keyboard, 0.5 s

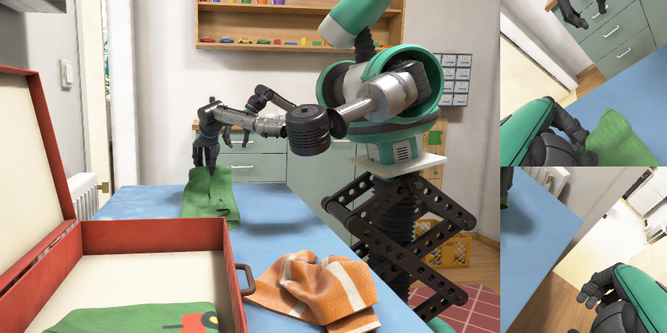R -48 163 1474, 1 100 0, -99 1 -13, 34, tips 15 22 124, 21 71 125, 4 71 125, -13 71 122, -28 74 109. L -122 217 1215, -2 100 8, 25 8 -96, 2, tips 16 -35 125, 22 -52 126, 8 -52 126, -13 -48 122, -28 -49 109. Base. Camera 304, 0 17 99, 100 -1 0

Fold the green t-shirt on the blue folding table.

R> d4 s20 L> d5 r24 s30 i3 q1 j1 x2
